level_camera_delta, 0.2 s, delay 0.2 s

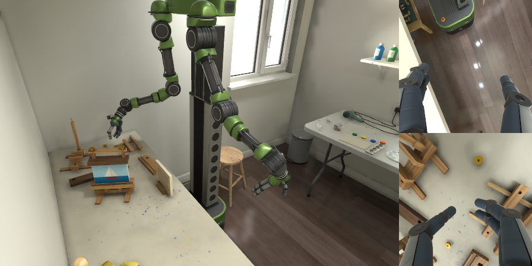R -588 831 1488, -29 95 -13, 38 24 89, 34, tips 0 -26 145, 12 25 147, -12 25 147. L 339 783 878, -16 95 26, 98 13 12, 126, tips 0 75 145, 12 -74 147, -12 -74 147. Base. Camera 955, 1 47 88, 100 -1 0

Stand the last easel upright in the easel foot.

R562517558480529453499t500501500i500500500m500500500 L500500500 B500500500
